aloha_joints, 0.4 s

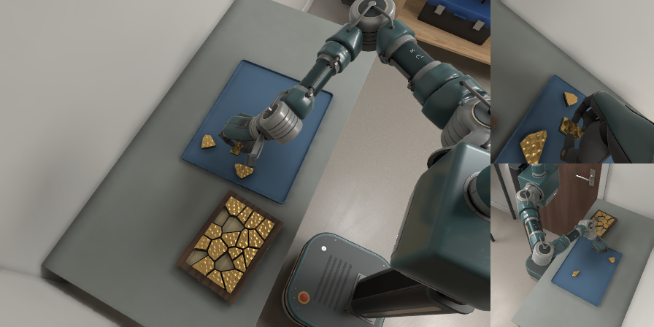R joints 82 43 -99 119 40 -77 88, 511 -73 915, 0 -1 -100, 100 -5 0, 10, tips 18 29 107, 18 63 108, 6 44 63, -10 42 56, -22 42 51. Torso joints 711. Base. Camera 299 309 1759, 19 -38 -91, -89 -45 0
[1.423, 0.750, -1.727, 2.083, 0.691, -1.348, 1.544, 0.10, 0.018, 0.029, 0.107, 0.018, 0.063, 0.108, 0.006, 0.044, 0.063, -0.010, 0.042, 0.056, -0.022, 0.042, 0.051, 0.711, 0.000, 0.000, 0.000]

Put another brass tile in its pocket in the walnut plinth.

[1.386, 0.396, -1.706, 2.010, 0.689, -1.579, 1.758, 0.00, 0.019, 0.039, 0.102, 0.020, 0.052, 0.103, 0.006, 0.044, 0.063, -0.010, 0.042, 0.056, -0.021, 0.041, 0.052, 0.712, 0.000, 0.000, 0.000]
